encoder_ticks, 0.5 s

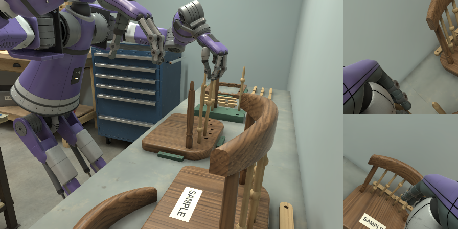R joints 116 75 -57 111 -101 90 -146, 487 -337 368, 0 0 -100, 100 -1 0, 96, tips 15 -12 123, 21 106 124, 4 106 125, -13 107 122. L joints 106 22 -63 93 52 -88 46, 592 9 268, 0 0 -100, -96 27 0, 0, tips 15 -38 124, 24 -53 126, 6 -55 126, -11 -40 58. Torso joints 417. Base. Camera 761 -858 448, -31 88 -35, 94 34 2
3371,2897,1403,3315,902,3073,391,96,15,-12,123,21,106,124,4,106,125,-13,107,122,3257,2299,1332,3109,2644,1048,2566,0,15,-38,124,24,-53,126,6,-55,126,-11,-40,58,417,0,0,2048

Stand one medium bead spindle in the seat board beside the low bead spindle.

3371,2897,1403,3315,902,3073,391,96,15,-12,123,21,106,124,4,106,125,-13,107,122,3257,2297,1332,3101,2644,1051,2561,0,16,-44,122,24,-51,125,6,-52,124,-11,-41,57,417,0,0,2048
